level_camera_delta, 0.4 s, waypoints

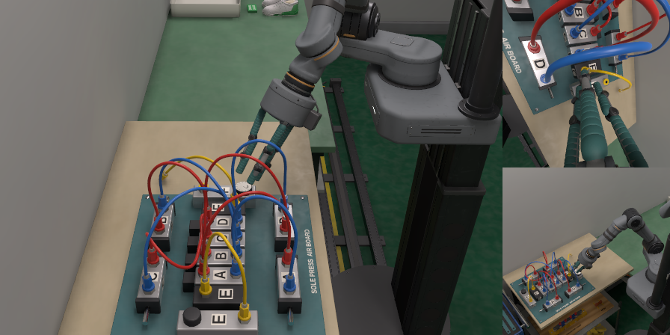R 4 736 993, -44 86 -26, -69 -51 -50, 32. Base. Camera 853, 0 59 81, 100 -1 0

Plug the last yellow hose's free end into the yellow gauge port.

R473473539524461491500 B500500500
